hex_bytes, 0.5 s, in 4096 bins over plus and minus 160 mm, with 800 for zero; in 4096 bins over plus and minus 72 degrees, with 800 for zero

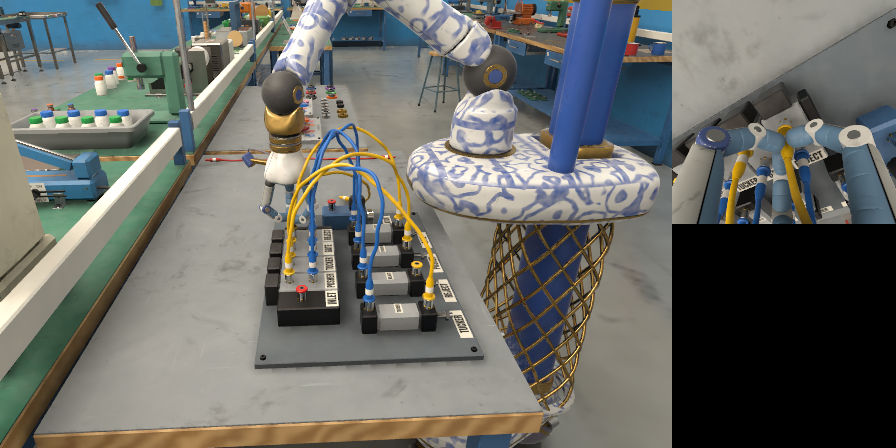R -94 428 870, 1 100 0, 84 -1 55, 6, tips 0 -8 130, 11 5 133, -13 4 133. Base. Camera 1309, 0 45 89, 100 1 0

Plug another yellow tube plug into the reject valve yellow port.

7F980985E800800800EE380080080080B7F480B7FE80580D800800800
